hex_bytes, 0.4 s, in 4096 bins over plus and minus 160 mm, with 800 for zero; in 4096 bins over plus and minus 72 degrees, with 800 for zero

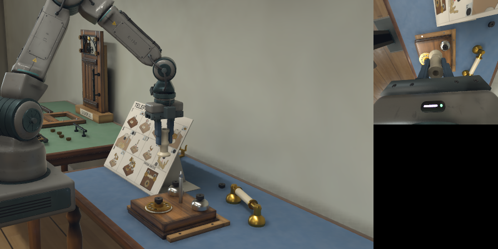R -64 372 1375, 0 100 0, 86 0 51, 28. Base. Camera 606, 0 23 97, 100 -2 0

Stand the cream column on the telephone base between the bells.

4DB8ED85080580077CFFF800800800
